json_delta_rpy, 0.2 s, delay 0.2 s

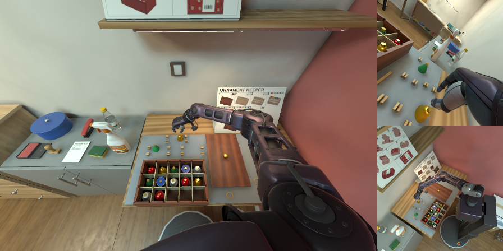R 559 -121 121, 2 6 -100, 45 89 7, 9, tips 13 24 105, 13 54 105, 5 37 62, -8 34 55, -18 33 50. Base. Head -20 50. Camera 124 -29 703, 60 -22 -77, -34 -94 0

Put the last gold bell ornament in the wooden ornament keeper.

{"arm": {"position": {"x": 2.0, "y": -1.5, "z": -8.6}}}
